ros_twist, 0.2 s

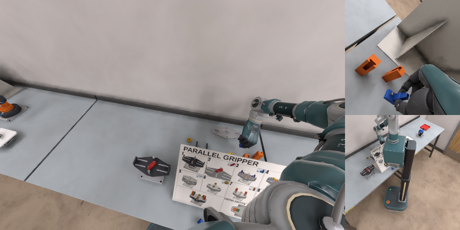R 303 -507 881, 11 15 -98, -82 57 -1, 0, tips 15 37 124, 16 60 125, 7 44 67, -9 40 59, -21 40 53. Base. Camera 123 -36 1515, 61 -23 -76, -36 -93 0

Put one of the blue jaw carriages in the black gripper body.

twist: {linear: {x: 0.093, y: 0.195, z: 0.043}, angular: {x: -0.04, y: 0.00, z: 1.14}}
gripper: {position: 0.000}
thumb: {thumb_x: 0.000, thumb_y: 0.000, thumb_z: 0.000}
index: {index_x: 0.000, index_y: 0.000, index_z: 0.000}
middle: {middle_x: 0.000, middle_y: 0.000, middle_z: -0.007}
ring: {ring_x: 0.000, ring_y: 0.000, ring_z: 0.000}
little: {little_x: -0.002, little_y: 0.004, little_z: -0.005}
cmd_vel: {linear: {x: 0.000, y: 0.000}, angular: {z: 0.00}}
